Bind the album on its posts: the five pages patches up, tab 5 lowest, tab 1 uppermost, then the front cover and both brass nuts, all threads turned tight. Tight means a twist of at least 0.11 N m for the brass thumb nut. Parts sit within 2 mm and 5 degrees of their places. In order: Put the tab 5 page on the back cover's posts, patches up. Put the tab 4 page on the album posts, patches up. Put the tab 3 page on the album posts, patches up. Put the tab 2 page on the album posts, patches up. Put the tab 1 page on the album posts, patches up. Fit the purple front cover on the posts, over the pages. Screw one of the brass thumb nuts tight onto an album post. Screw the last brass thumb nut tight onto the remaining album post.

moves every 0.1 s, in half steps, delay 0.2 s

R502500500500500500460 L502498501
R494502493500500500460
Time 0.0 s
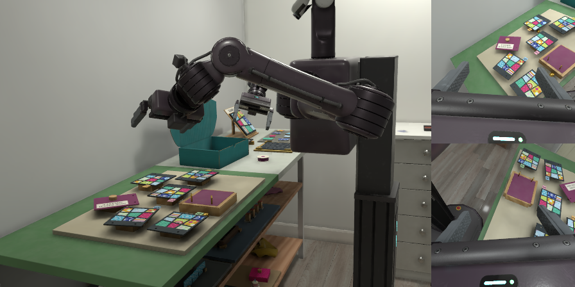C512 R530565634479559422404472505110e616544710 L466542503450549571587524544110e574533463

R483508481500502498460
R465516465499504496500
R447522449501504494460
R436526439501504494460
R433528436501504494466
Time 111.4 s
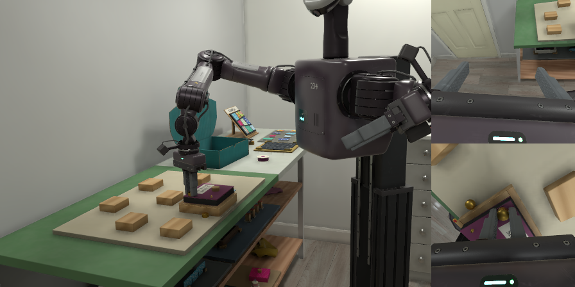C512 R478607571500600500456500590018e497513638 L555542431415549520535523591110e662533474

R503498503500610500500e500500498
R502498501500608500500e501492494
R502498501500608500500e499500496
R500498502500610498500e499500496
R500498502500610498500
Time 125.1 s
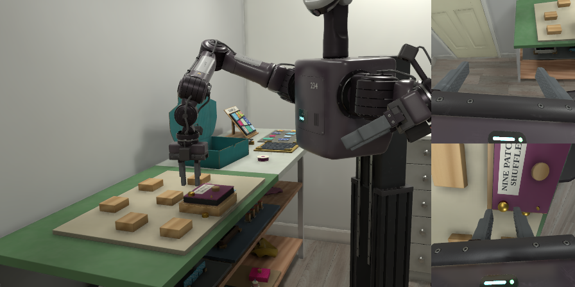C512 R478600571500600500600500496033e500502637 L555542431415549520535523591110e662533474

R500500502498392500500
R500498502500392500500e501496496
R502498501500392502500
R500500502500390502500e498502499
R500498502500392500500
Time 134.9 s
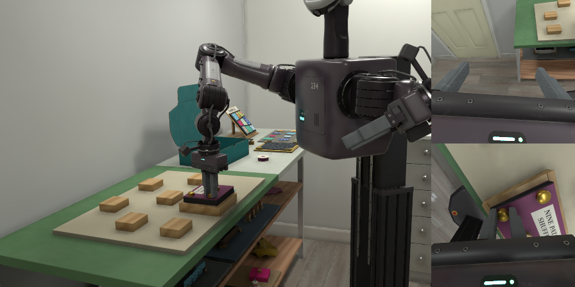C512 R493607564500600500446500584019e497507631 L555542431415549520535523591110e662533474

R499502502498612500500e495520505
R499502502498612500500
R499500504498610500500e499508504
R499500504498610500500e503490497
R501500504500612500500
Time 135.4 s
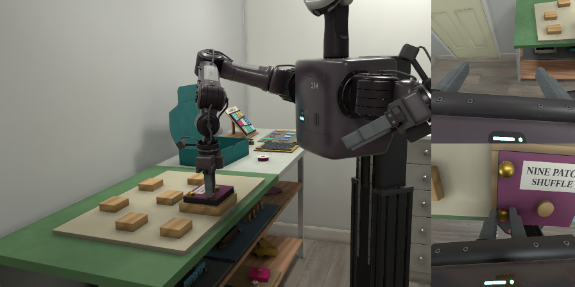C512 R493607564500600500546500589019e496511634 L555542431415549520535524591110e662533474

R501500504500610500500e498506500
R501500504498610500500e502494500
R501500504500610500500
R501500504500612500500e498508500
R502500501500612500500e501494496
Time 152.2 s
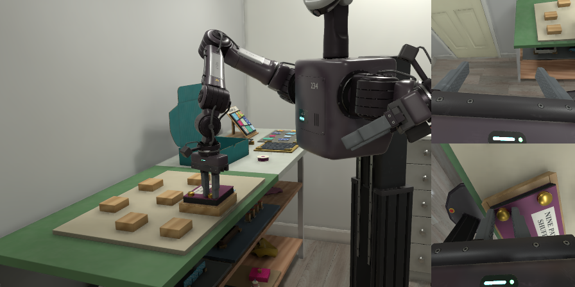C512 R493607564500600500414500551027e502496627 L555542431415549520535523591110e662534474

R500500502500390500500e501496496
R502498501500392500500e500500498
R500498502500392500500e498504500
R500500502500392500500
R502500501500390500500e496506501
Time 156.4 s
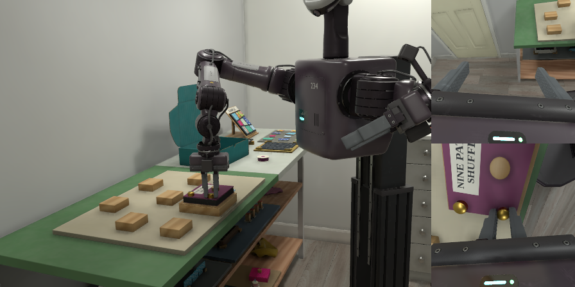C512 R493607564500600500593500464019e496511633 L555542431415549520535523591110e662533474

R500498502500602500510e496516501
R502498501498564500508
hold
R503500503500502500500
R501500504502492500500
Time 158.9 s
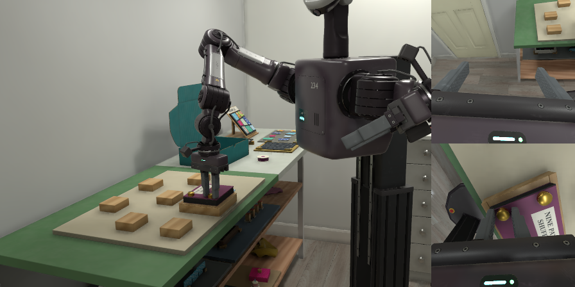C512 R493607564500600500414500551027e502496626 L555542431415549520535523591110e662533474

R500498502500392500500
R500500502500392500500e496508501
R500498502500390500500
R503498503500390500500e498504500
R502498501500392500500
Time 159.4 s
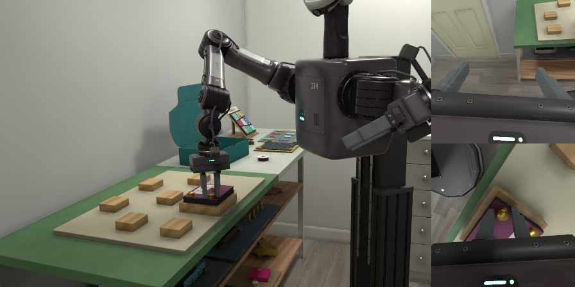C512 R493607564500600500413500451027e502496626 L555542431415549520535523591110e662533474

R500500502500400500500
R500500502500436500500
hold
hold
R501498504498500500473
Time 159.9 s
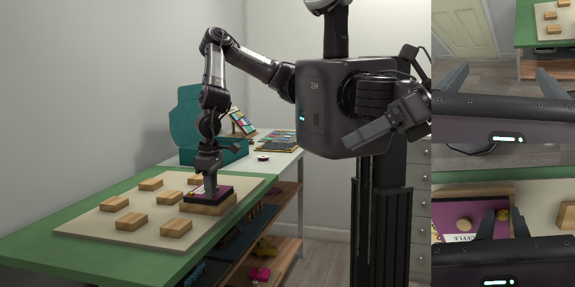C512 R494608564500600500465500406027e503494625 L555542431415549520535523591110e662533474

hold
R500498502
hold
hold
hold
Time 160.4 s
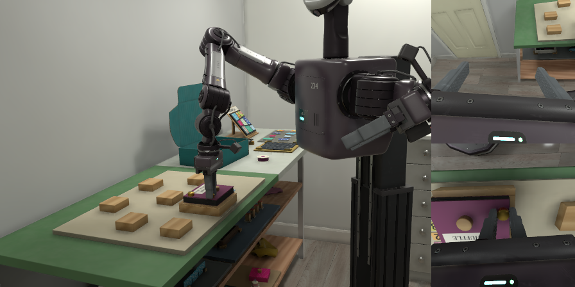C512 R493607564500600500465499406019e503494626 L555542431415549520535523591110e662533474

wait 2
R500498502500546500500
R500498502500594500500
R500498502500608500500
R500498502500608500500
R500500502500610500500
R500500502498610500500e492522508
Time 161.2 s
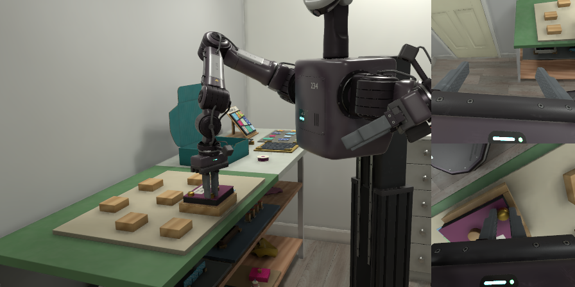C512 R493607564500600500415500447019e500500629 L555542431415549520535523591110e662533474

R500500502498608500500
R500498502500608500500
R500498502500610500500
R500498502498610500500e493520506
R502500501498608500500
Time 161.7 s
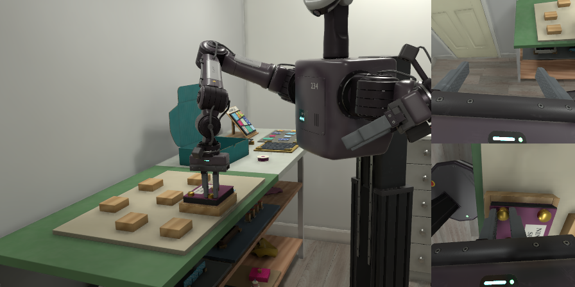C512 R493607564500600500412500547019e497507631 L555542431415549520535523591110e662533474

R502500501500608500500
R502498501500608500500
R502498501500610500500e497512503
R500498502500610500500e501494498
R500498502498610500500
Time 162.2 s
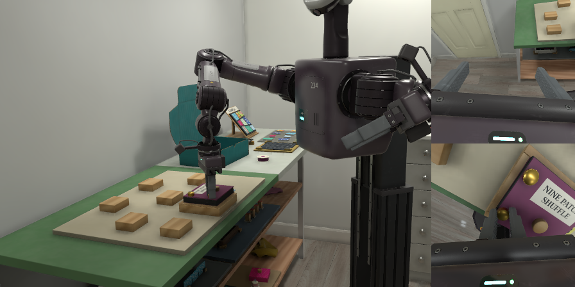C512 R493607564500600500496500600019e496512633 L555542431415549520535523591110e662533474

R500498502498608500500e501498496
R502498501500608500500e501490496
R502498501500610500500
R502498500500610500500e500498498
R500498502498610500500e501494498
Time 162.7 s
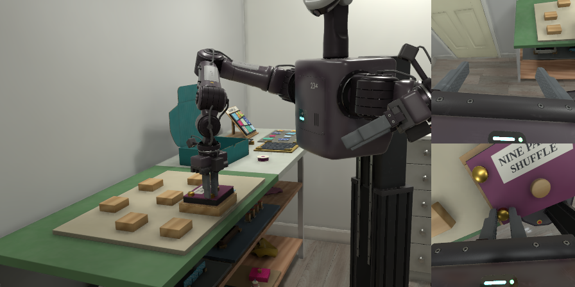C512 R493607564500600500584500554019e496512633 L555542431415549520535523591110e662533474

R500498502498608500500
R500500502500598498500e500500498
R501500504500584498500e502490493
R501500504500564500500
R501500504500548500500
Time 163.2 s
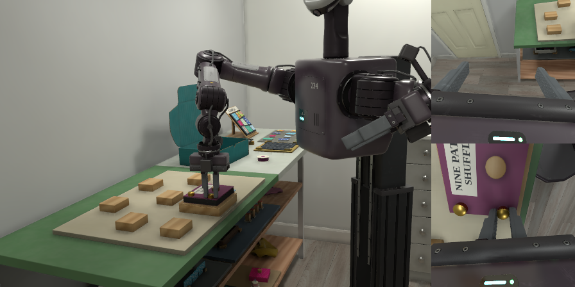C512 R493607564500600500592500461019e496511633 L555542431415549520535523591110e662533474

R503500503500532500500
R502500501500520500500
R502500501500512500500
hold
hold
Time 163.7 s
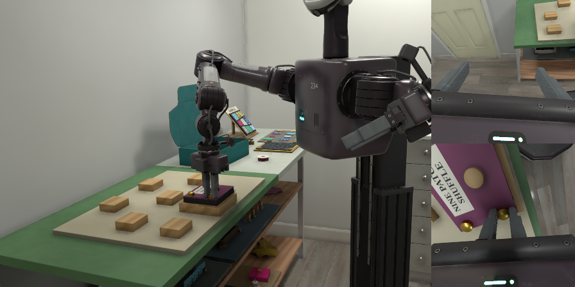C512 R493607564500600500574500433019e496512633 L555542431415549520535523591110e662533474

R502500501500512500500
R502500501500522500500
R502500501498520500500
R502498501498516500500
hold
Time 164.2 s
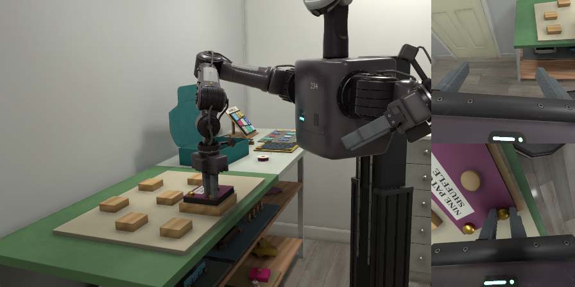C512 R493608564500600500566500425019e496513634 L555542431415549520535523591110e662533474

hold
R500498502500512500500e501496494
R500498502500522500500
R500498502500520500500
R502498501500514500500
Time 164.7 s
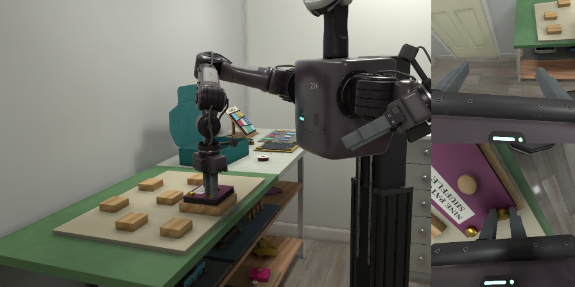C512 R493607564500600500558500418019e496513633 L555542431415549520535523591110e662533474

R502498501498508500500
hold
hold
hold
hold
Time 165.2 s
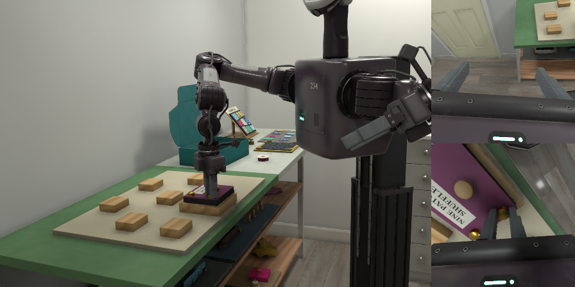C512 R493607564499600500550500413019e496514634 L555542431415549520535523591110e662533474

hold
hold
R502498501500512500500
R502498501500522500500
R502498501500522498500
R502498501500516498500
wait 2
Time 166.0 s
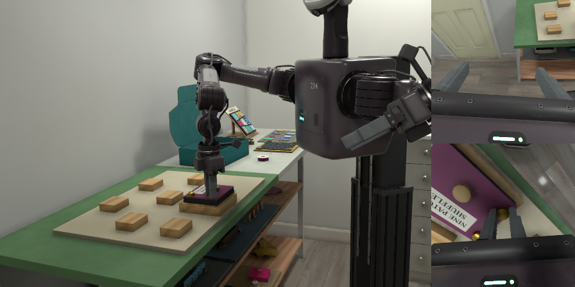C512 R493607564500600500539500408019e495515634 L555542431415549520535523591110e662533474

R500498502500502500512
hold
hold
hold
hold
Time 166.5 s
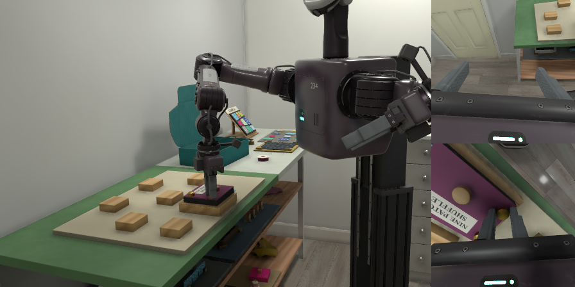C512 R493607564500600500537500407030e495515634 L555542431415549520535523591110e662533474

hold
hold
hold
R503500503
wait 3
R500484502e505476497
R501466504e512456499
R504444507e514456509
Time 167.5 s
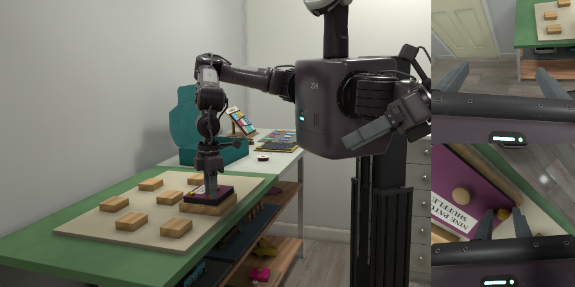C512 R493606564500600500536500407030e496513634 L555542431415549520535523591110e662533474

R507430513500500500520e520452516
R510428524e526448524
R514436532e532446529
R513452530e525460527
R511470522500500500500
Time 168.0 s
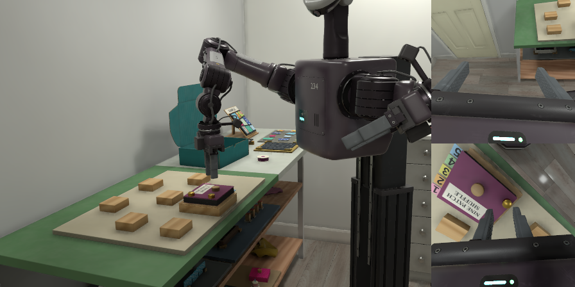C512 R495589568500600500536500407046e503499640 L555542431415549520535523591110e662534474

R505484511
hold
R500500502
hold
hold
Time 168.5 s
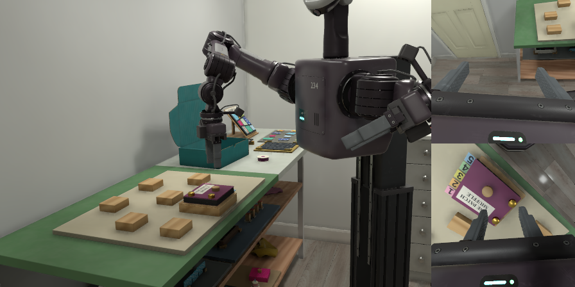C512 R496585571500600500536500407050e504496643 L555542431415549520535523591110e662533474

hold
hold
hold
hold
hold
hold
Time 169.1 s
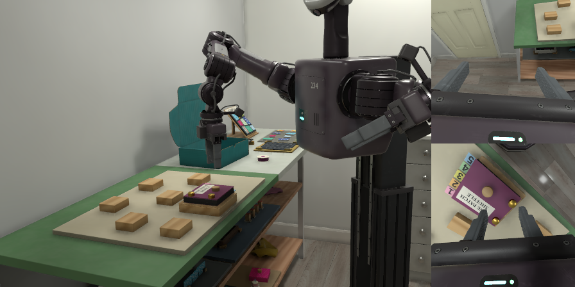C512 R497585571500600500536500407050e504496643 L555542431415549520535523591110e662533474

hold
hold
hold
hold
hold
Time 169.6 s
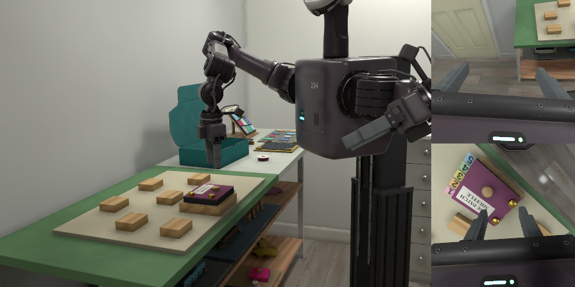C512 R497585571500600500536500407050e504496643 L555542431415549520535523591110e662533474

done
